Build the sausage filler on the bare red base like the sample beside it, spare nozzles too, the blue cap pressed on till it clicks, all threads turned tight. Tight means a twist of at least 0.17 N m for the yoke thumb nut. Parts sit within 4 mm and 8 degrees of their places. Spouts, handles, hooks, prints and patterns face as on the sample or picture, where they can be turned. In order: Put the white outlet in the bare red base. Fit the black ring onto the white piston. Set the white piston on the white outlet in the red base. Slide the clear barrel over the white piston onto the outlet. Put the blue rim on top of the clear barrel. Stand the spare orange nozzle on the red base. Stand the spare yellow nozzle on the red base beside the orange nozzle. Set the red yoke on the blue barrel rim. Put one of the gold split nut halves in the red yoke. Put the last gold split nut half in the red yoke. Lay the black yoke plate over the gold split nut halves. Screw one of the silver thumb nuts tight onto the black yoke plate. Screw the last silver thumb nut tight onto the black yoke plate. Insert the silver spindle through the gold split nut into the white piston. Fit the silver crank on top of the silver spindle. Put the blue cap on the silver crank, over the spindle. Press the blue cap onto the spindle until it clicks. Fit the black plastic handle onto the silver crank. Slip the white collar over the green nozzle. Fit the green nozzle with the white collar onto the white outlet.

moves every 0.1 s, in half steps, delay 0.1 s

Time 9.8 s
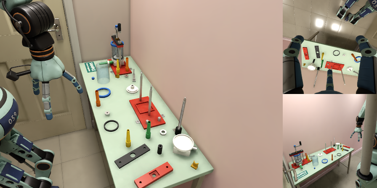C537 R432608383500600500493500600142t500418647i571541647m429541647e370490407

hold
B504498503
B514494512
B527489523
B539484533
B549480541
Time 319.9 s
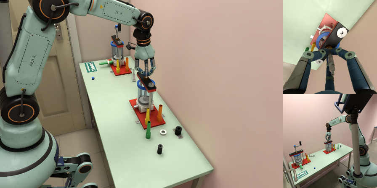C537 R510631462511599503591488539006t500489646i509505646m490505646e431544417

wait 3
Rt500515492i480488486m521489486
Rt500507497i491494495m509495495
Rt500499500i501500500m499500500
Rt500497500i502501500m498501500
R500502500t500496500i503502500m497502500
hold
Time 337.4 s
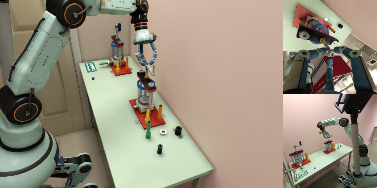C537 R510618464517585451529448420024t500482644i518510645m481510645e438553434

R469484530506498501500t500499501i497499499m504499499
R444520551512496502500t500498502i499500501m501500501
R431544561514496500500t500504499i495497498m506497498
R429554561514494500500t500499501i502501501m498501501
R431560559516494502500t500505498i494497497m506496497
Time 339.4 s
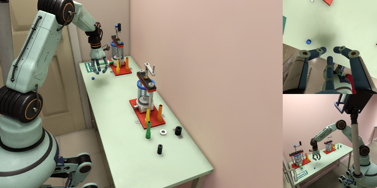C537 R441669525505600494536492407023t500481646i517510647m483510647e422561458

R445552547511504508500
R459544535509502505500
R479530519
R493518509
R500508500
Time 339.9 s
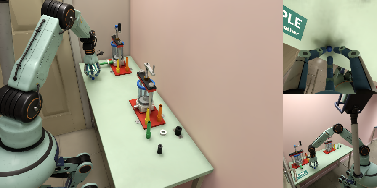C537 R429680535500600500534500406023t500481646i517510647m483510647e420567465

hold
hold
hold
R500500500500502500500
hold
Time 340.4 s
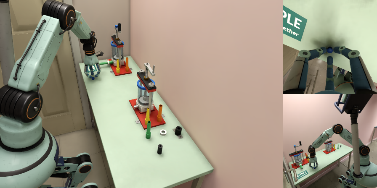C537 R429681535500600500533500406023t500481646i517510647m483510647e420567465

R500502498
R500506498
R500508500
R500510502
R500510500
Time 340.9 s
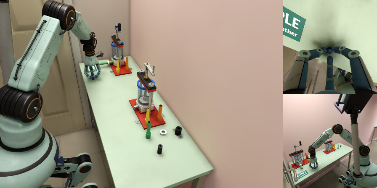C537 R429683535500600500533500406023t500481646i517510647m483510647e421568466

R500510500
R500510500
R500510500
R500510500
R500510500
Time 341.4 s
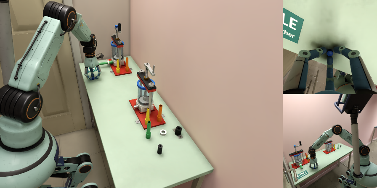C537 R429685535500600500533500406023t500481646i517510647m483510647e421569466

R500500500
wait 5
Rt500501500i499499500m501499500
Rt500505500i495498500m504497500
hold
Rt500505500i495498500m504497500
Rt500505500i495497500m505497500
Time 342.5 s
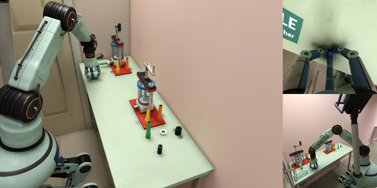C537 R429685535500600500533500406016t500484647i514508647m485508647e421569466

R500500500t500502499i497498498m503498498
Rt500505497i493496496m507496496
Rt500507495i490494493m511494493
hold
Rt500507497i491495495m510495495
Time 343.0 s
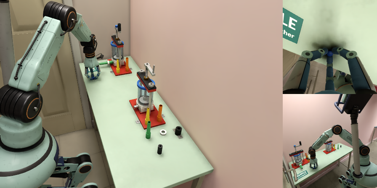C537 R429685535500600500533500406013t500486646i512507646m487507646e421569466

hold
hold
R500492500
R504482499
R518468484
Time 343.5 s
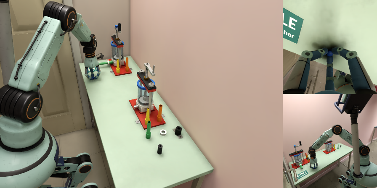C537 R430684535500600500533500406013t500486646i512507646m487507646e421568466

R535456469
R551446453
R561440442
R567436439
R567436439
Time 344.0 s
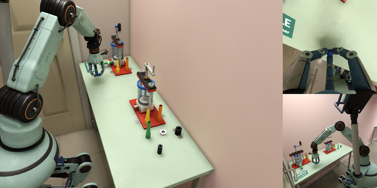C537 R442671524500600501533501406013t500486646i512507646m487507646e425557452

R567436439
R565436439
R567436441
R567436439
R567436439
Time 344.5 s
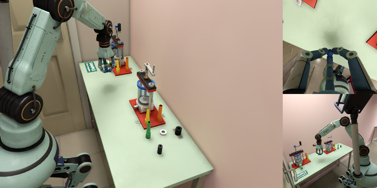C537 R460653507500600501533501406013t500486646i512507646m487507646e427548436

R567436439
R567436439
R567436439
R567436439
R565438441
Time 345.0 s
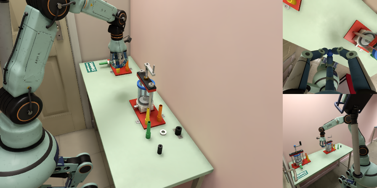C537 R478636491500600501533501406013t500486646i512507646m487507646e427544425

R567436439
R565436441
R565438441
R567438439
R567438439
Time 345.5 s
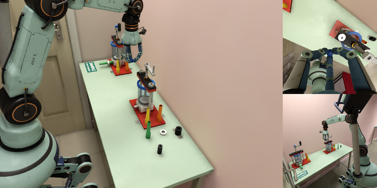C537 R496618474500600501533501406013t500486646i512507646m487507646e429543420

R563444442500500498500i492496496m509494495
R553470451
R540496463
R521512483
R507516495
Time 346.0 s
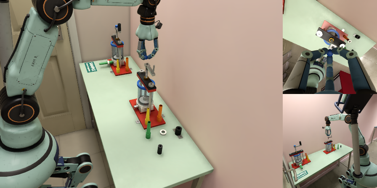C537 R510610461500600501533501406013t500486646i512507646m487507646e434545418

R500512500
hold
hold
hold
hold
R502502500501500504500
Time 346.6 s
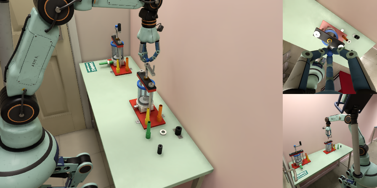C537 R510612461501600501533501406013t500486646i512507646m487507646e434545418

hold
R502506500
R500506500
R500508500
R500510500500500502500
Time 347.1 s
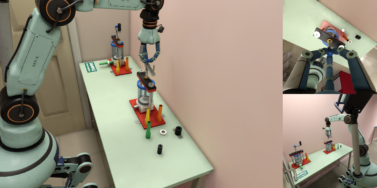C537 R511613461499600502533502406013t500486646i512507646m487507646e435546419

R500512500
R500510500
R500510500
R500508500
hold
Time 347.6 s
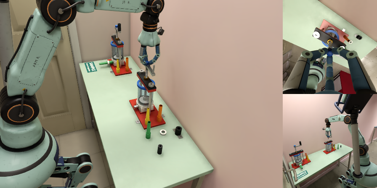C537 R511616461498600502533502406013t500486646i512507646m487507646e436546419

R500500500
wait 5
Rt500504498i496498498m505497498
Rt500501500i499500500m501500500
Rt500498500i502501500m498501500
Rt500496500i503502500m497502500
hold
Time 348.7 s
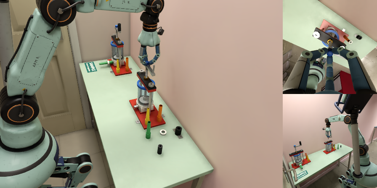C537 R511616461498600502533502406016t500484647i514508646m485508647e436546419

Ri502501500
Rt500498500i502501500
hold
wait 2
R500496500m500501500
R500492500500500498500
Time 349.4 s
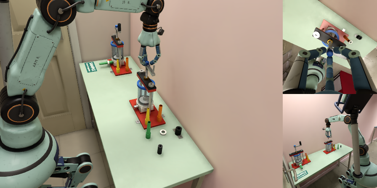C537 R511615461498600502533502406023t500480646i517510646m483509647e436546419

R500486500498500498500
R500482500496500497500
R500486500
R498490500
hold
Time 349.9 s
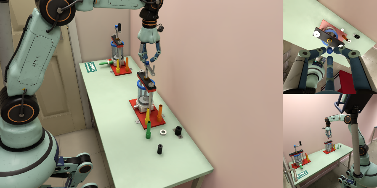C537 R511612461500600500533500406023t500480646i517510646m483510647e435546419

hold
Rt500504500i497498500m504497500
hold
Rt500504500i497498500m504497500
Rt500504500i496498500m505497500
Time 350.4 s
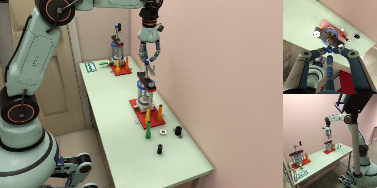C537 R510612461500600500533500406016t500484646i514508646m487508647e435546419

Rt500504500i496498500m505498500
Rt500504500i496498500m505498500
Rt500504500i496498500m505497500
Rt500504500i496498500m505497500
Rt500504500i496498500m505497499
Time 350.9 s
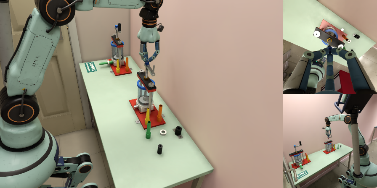C537 R510612461500600500533500406003t500490646i509506646m493504647e435546419

Rt500504500i496497500m504498499
Rt500505500i496497500m503498499
Rt500501499i498499499
Rt500504498i494497497m507496497
Rt500505497m507495496
Ri494497497
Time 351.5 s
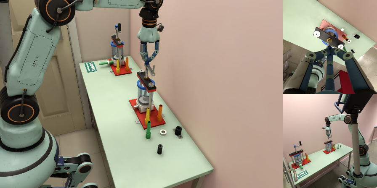C537 R510612461500600500533500406000t500492647i507504647m494503648e435546419

Rt500505498
R500504500
R502508500
R502510500m507496496
R500514502
R500518502t500507496i491495495m510494494
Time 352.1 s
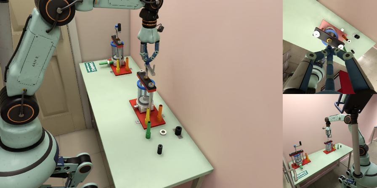C537 R511612461500600500533500406000t500492647i507504647m494503648e435546419

R500522500498500500500
R502528500t500507497
R502530500
R502534500
R502540500
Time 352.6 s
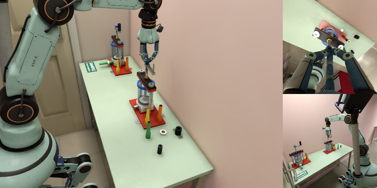C537 R510613461501600500533500406000t500492647i507504647m494503647e434545419

R504502503500500502500
R504502503
hold
hold
hold
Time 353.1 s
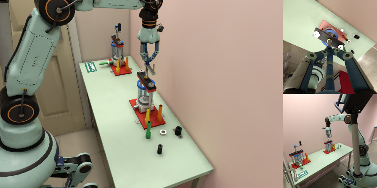C537 R511612461501600500533500406000t500493647i507504647m494503647e435546419

Rm510494495
R500500500
R500492500
R500474500t500505497i493496496m508495495
R498444500t500498498i500500498m501499497
R502428488t500490499i508505499m491505498
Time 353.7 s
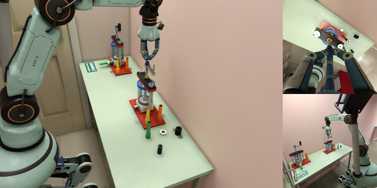C537 R511606461501600500533500406000t500492647i507503647m494503647e434545419

R507428463t500487500i511507500m488507499
R513452435
R514494413
R518526402498500502500
R521538398m498501500
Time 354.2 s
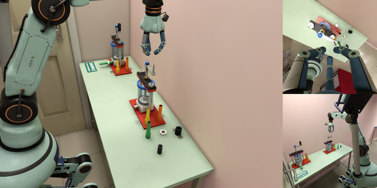C537 R514598443500600500533500406024t500479647i518510647m483510646e433543413

R521542398
R518542400
R518540400
R518542400
R518542400
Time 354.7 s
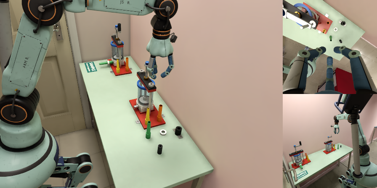C537 R519610416500600500533500406026t500479647i518510647m482510646e433543407

R518542400
R517550408
R516566417
R513582437
R508598461
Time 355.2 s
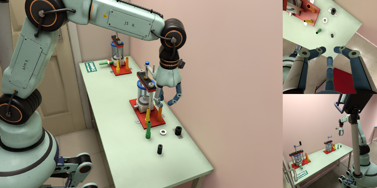C537 R524626393500600500533500406026t500479647i518510647m482510646e439546401

R503604482
R501610494
R500612500500498498500
R500610502
R500604500
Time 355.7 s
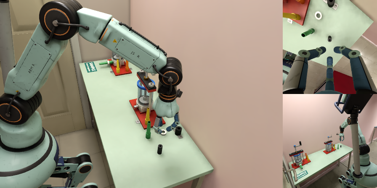C537 R524656390500600500534500406026t500479647i518510647m482510646e448551400

R500594500
R500574500
R500546500
R500522500
R500508500
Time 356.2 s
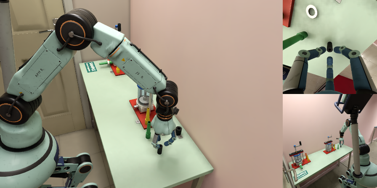C537 R524672390500600500534500406026t500479647i518510647m482510646e455557400

hold
hold
R500504500
R500512500
R500520500498500502500
R500524500
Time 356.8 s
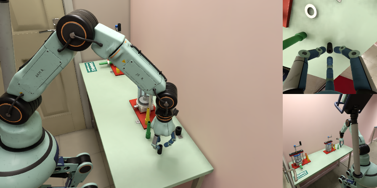C537 R524674390500600500534500406026t500479647i518510647m482510646e456558400

R500520500500500500500
R500512500
R500506500
hold
hold
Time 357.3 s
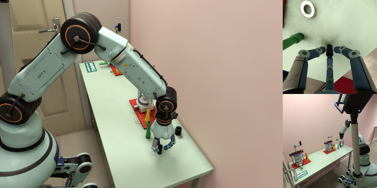C537 R524678390500600500534500406026t500479647i518510647m482510646e458560400

Rt500505500i495497500m509495500
hold
Rt500505500m504498500
Rt500506500i495497500m504498500
Rt500504498i495497497m505498497
